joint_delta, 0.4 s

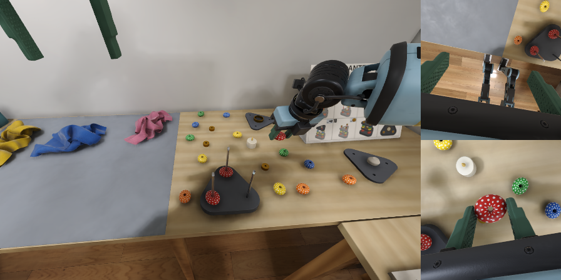R joints 150 45 -118 101 -91 64 51, 609 -250 125, 38 2 -92, 8 -100 1, 42. L joints 161 28 -91 73 -61 115 -129, 515 185 388, 0 0 -100, 0 -100 0, 110. Torso joints 313. Base. Head -4 41. Camera 228 -5 442, 76 -5 -65, -6 -100 0

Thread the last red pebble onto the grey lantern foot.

R514568609628573554301490 L500500500499500500500500 B500500500
